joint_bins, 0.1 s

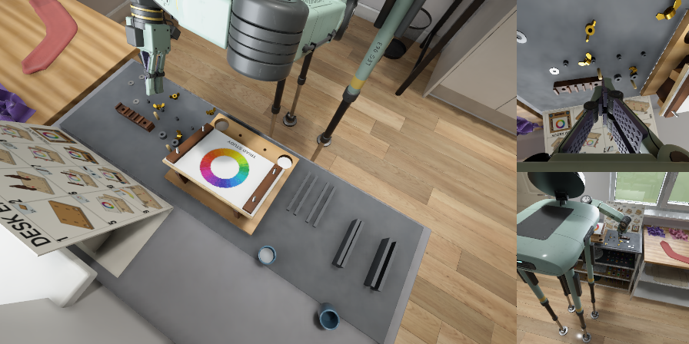R joints -10 114 90 122 94 98 70, 588 -281 883, 50 17 -85, -2 98 18, 0. Torso joints 592. Base. Camera 804 170 1375, -34 -18 -92, -57 82 5

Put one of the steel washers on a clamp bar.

151 127 141 115 131 135 123 0 128 128 128 128
